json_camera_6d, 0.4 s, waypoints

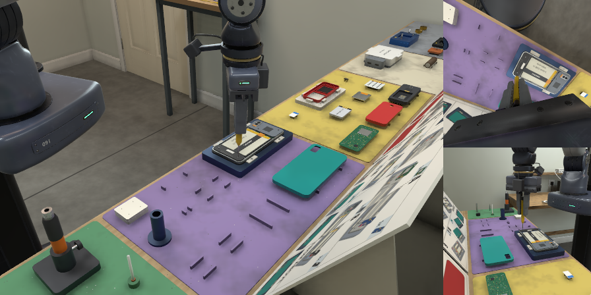R 34 -43 700, 1 84 55, -4 -55 84, 11. Base. Camera 449, -1 -83 -55
{"arm": {"position": [0.034, -0.043, 0.700], "rotation": [-0.999, 0.028, -0.032, -0.042, -0.546, 0.837], "gripper": 0.011}, "base": [0.000, 0.000, 0.000]}

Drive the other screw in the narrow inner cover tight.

{"arm": {"position": [0.034, -0.041, 0.700], "rotation": [-0.986, -0.087, 0.142, 0.167, -0.540, 0.825], "gripper": 0.000}, "base": [0.000, 0.000, 0.000]}
